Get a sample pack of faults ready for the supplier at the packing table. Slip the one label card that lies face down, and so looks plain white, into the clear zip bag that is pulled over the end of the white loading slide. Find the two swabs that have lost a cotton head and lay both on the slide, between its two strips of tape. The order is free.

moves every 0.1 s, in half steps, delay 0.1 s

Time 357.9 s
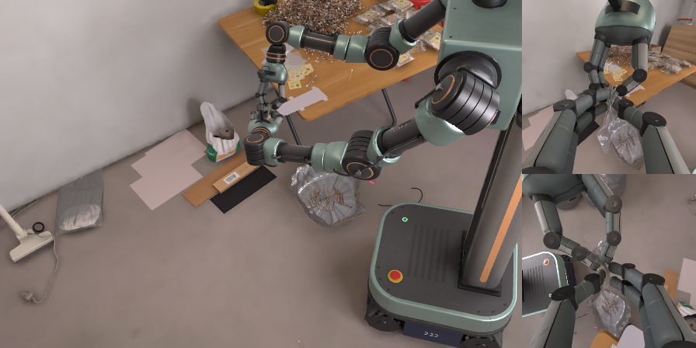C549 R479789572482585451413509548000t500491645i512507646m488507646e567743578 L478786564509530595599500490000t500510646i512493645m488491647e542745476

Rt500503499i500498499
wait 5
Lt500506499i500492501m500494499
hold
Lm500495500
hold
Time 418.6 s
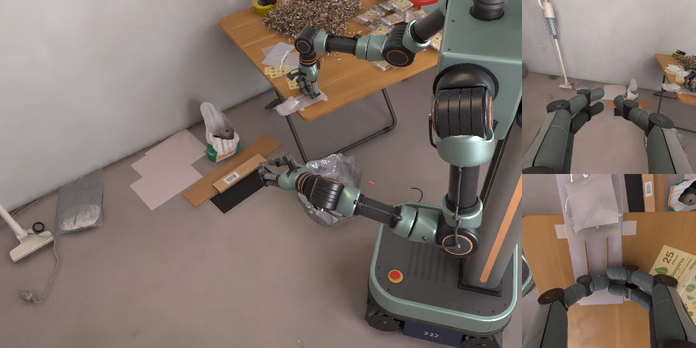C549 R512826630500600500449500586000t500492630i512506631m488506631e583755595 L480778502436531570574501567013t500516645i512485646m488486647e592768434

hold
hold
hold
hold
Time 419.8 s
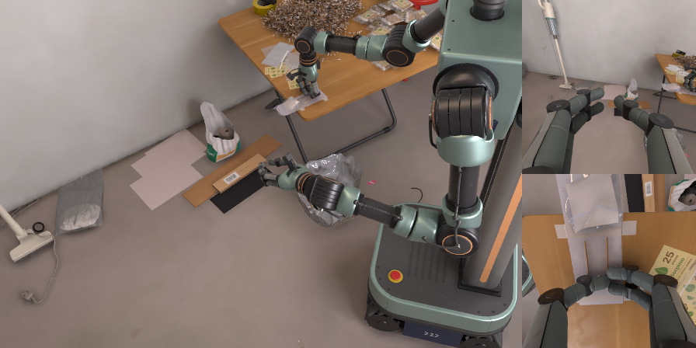C549 R512826630500600500449500586000t500492630i512506631m488506631e583755595 L480778502436531570574501567013t500516645i512485646m488486647e592768434

hold
hold
hold
hold
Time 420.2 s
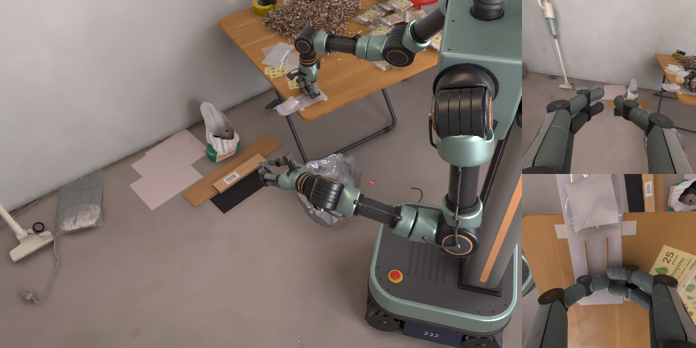C549 R512826630500600500449500586000t500492630i512506631m488506631e583755595 L480778502436531570574501567013t500516645i512485646m488486647e592768434

hold
hold
hold
hold
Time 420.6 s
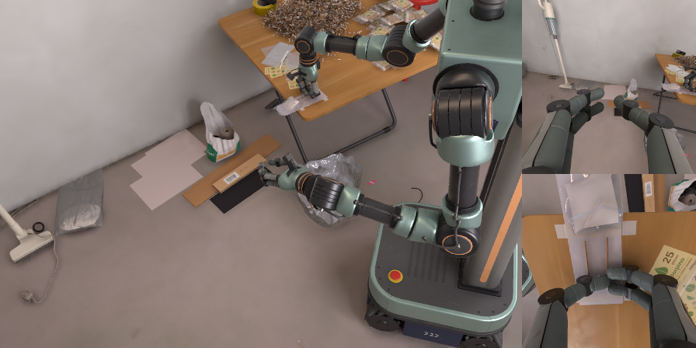C549 R512826630500600500449500586000t500492630i512506631m488506631e583755595 L480778502436531570574501567013t500516645i512485646m488486647e592768434

hold
hold
hold
hold
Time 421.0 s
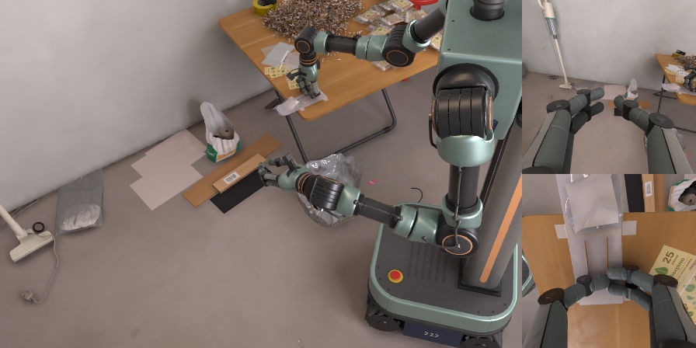C549 R512826630500600500449500586000t500492630i512506631m488506631e583755595 L480778502436531570574501567013t500516645i512485646m488486647e592768434

hold
hold
hold
hold
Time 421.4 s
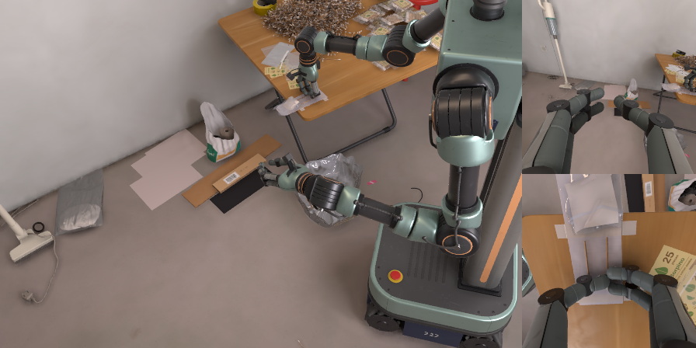C549 R512826630500600500449500586000t500492630i512506631m488506631e583755595 L480778502436531570574501567013t500516645i512485646m488486647e592768434

hold
hold
hold
hold
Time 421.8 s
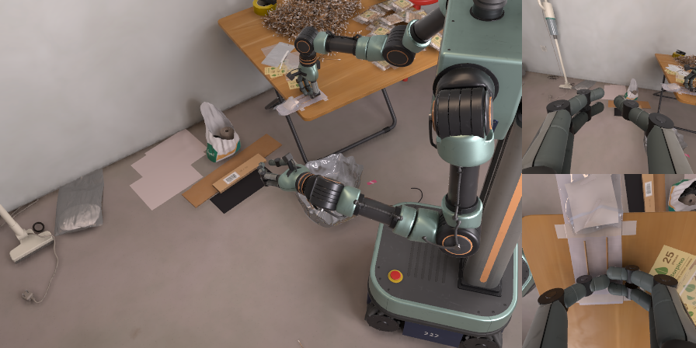C549 R512826630500600500449500586000t500492630i512506631m488506631e583755595 L480778502436531570574501567013t500516645i512485646m488486647e592768434

hold
hold
hold
hold
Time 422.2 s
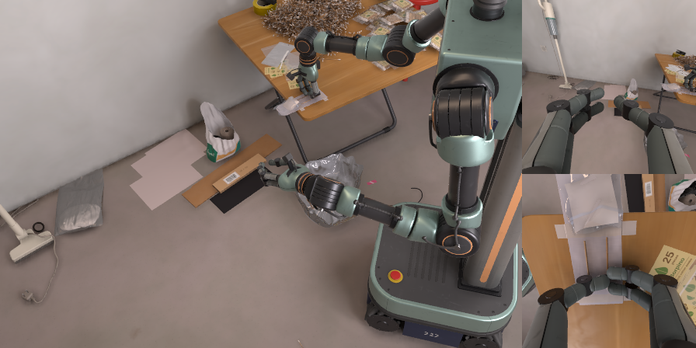C549 R512826630500600500449500586000t500492630i512506631m488506631e583755595 L480778502436531570574501567013t500516645i512485646m488486647e592768434

hold
hold
hold
hold
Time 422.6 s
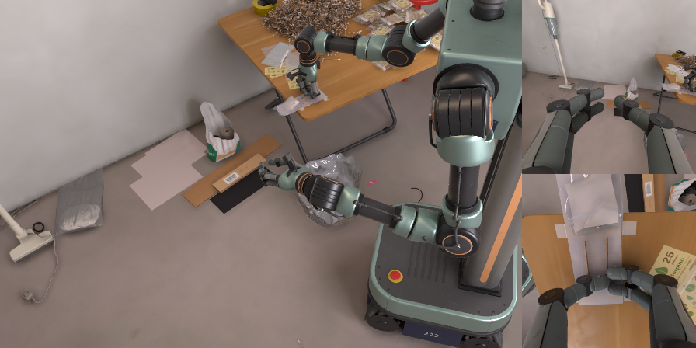C549 R512826630500600500449500586000t500492630i512506631m488506631e583755595 L480778502436531570574501567013t500516645i512485646m488486647e592768434

hold
hold
hold
hold
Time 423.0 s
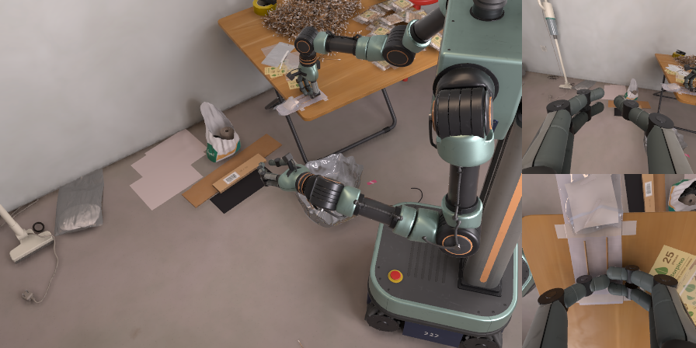C549 R512826630500600500449500586000t500492630i512506631m488506631e583755595 L480778502436531570574501567013t500516645i512485646m488486647e592768434

R503498499
R504498500
hold
hold
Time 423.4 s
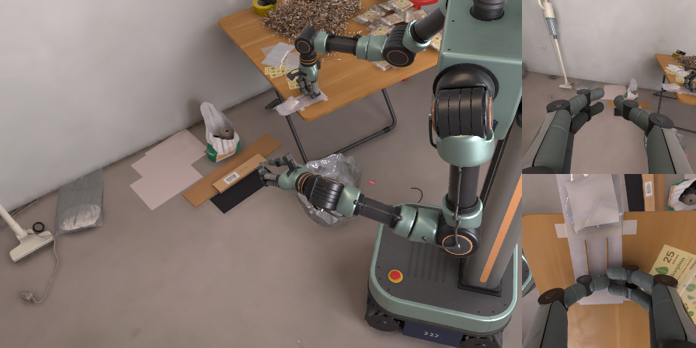C549 R512826630500600500449500586000t500492630i512506631m488506631e583755595 L480778502436531570574501567013t500516645i512485646m488486647e592768434

hold
hold
hold
hold
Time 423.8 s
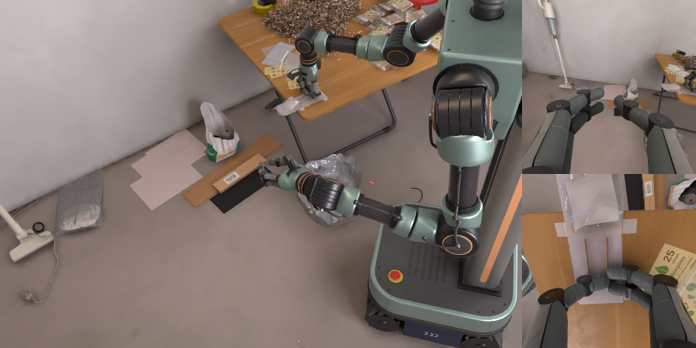C549 R512826630500600500449500586000t500492630i512506631m488506631e583755595 L480778502436531570574501567013t500516645i512485646m488486647e592768434

Rt500501499i500499499m500499499
Rt500499500i500501500m500501500
Rt500498500i500502500m500502500
Rt500496500i500504500m500504500
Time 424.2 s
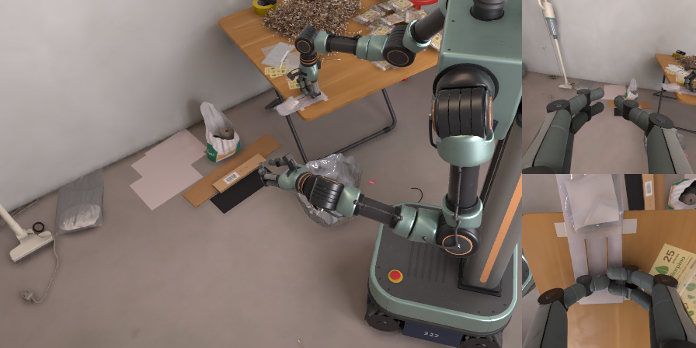C549 R512826630500600500449500586000t500492630i512506631m488506631e583755595 L480778502436531570574501567013t500516645i512485646m488486647e592768434

Rt500494500i500508500m500508500
hold
hold
hold
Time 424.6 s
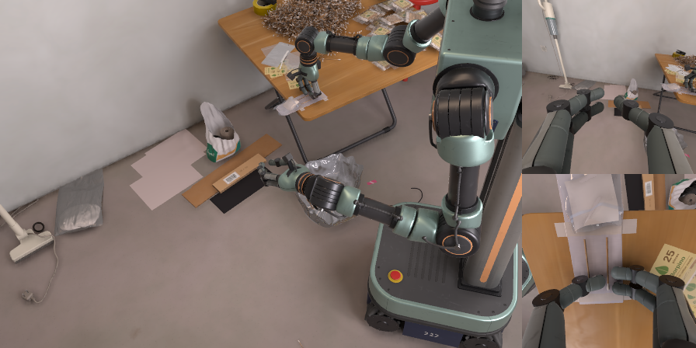C549 R512826630500600500449500586009t500486630i512512630m488512631e583755595 L480778502436531570574501567013t500516645i512485646m488486647e592768434

hold
hold
R503490499
R503480499
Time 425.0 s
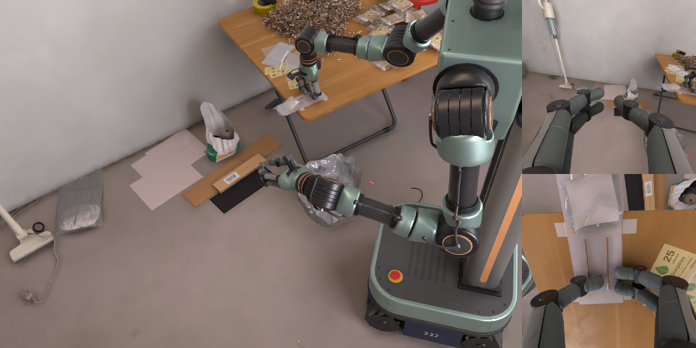C549 R512826630500600500449500586012t500485630i512514631m488514631e583755595 L480778502436531570574501567013t500516645i512485646m488486647e592768434

R502466501
R500456500
R501466498
hold
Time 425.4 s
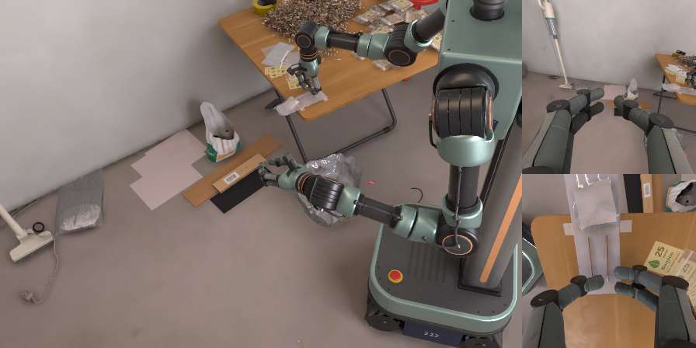C549 R512820630499600500449499586012t500485630i512514631m488514631e585755596 L480778502436531570574501567013t500516645i512485646m488486647e592768434

R502496501
hold
hold
hold
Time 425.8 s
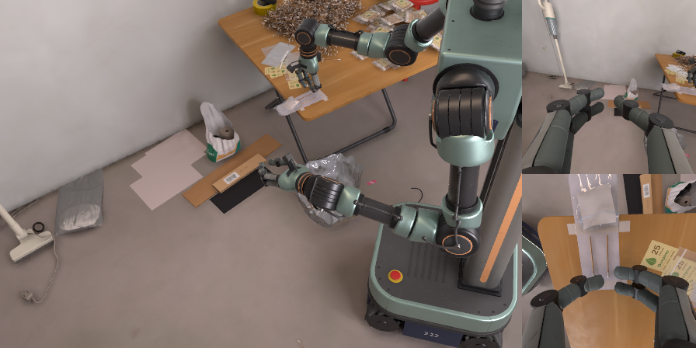C549 R512819630500600500449500586012t500485630i512514631m488514631e585755596 L480778502436531570574501567013t500516645i512485646m488486647e592768434

hold
hold
R507476495502500504500t500499500i500501500m500501500
R515454490506500510500t500490501i500510500m500509500
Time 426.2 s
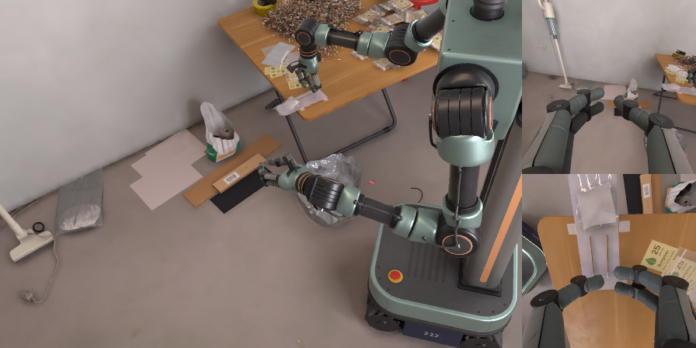C549 R512819630500600500449500586012t500485630i512514631m488514631e585755596 L480778502436531570574501567013t500516645i512485646m488486647e592768434

R526440483512500516500t500482500i500516500m500517500
R535436476513500521500t500480506i500524511m500524511
R544436472517500526500t500478514i500523515m500523515
R549442466521500533500t500473514i500524512m500524512
